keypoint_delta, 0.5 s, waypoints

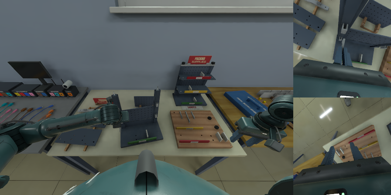R 399 416 186, 1 100 0, -95 1 30, 48. L -148 464 326, -8 87 49, 98 0 17, 4. Base. Head 0 42. Camera 642, 0 67 74, 100 0 0

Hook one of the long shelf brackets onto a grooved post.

R500500500 L492521512491500500500500500 B500500500
